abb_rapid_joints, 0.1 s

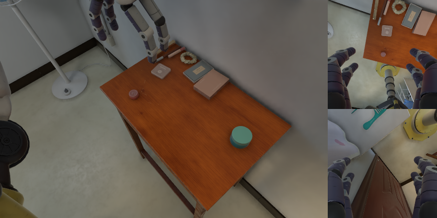R joints 33 135 -14 121 -45 89 102, 344 -647 208, 0 0 -100, 0 100 0, 202, tips 29 -117 235, 29 116 235, -29 116 235, -29 -116 235. L joints 31 125 -8 115 -51 98 -23, 375 674 219, -1 0 -100, 78 -63 -1, 177, tips 29 102 235, 29 -101 235, -29 -101 235, -29 100 235. Torso joints 362. Camera 474 119 652, -4 55 -84, 99 -8 -9
T_ROB_R: MoveAbsJ [33.3,135.5,-14.3,121.1,-45.5,89.1,102.2], vmax, fine, tool0;
T_ROB_R: g_MoveTo 201.7;
T_ROB_R: Set_thumb [29.5,-116.6,234.7];
T_ROB_R: Set_index [29.5,116.3,234.7];
T_ROB_R: Set_middle [-29.5,116.3,234.7];
T_ROB_R: Set_ring [-29.5,-116.3,234.7];
T_ROB_L: MoveAbsJ [31.1,125.4,-7.9,115.2,-51.4,97.6,-23.0], vmax, fine, tool0;
T_ROB_L: g_MoveTo 177.1;
T_ROB_L: Set_thumb [29.5,102.1,234.9];
T_ROB_L: Set_index [29.5,-100.6,234.9];
T_ROB_L: Set_middle [-29.5,-100.6,234.9];
T_ROB_L: Set_ring [-29.5,100.5,234.9];
Set_torso [362.0];

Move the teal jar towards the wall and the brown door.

T_ROB_R: MoveAbsJ [33.6,135.3,-14.6,121.0,-45.5,89.0,102.0], vmax, fine, tool0;
T_ROB_L: MoveAbsJ [24.4,129.8,-5.8,115.2,-47.8,91.1,-6.6], vmax, fine, tool0;
T_ROB_L: g_MoveTo 162.9;
T_ROB_L: Set_thumb [29.5,97.1,235.0];
T_ROB_L: Set_index [29.5,-89.6,234.9];
T_ROB_L: Set_middle [-29.5,-89.6,234.9];
T_ROB_L: Set_ring [-29.5,89.5,234.9];
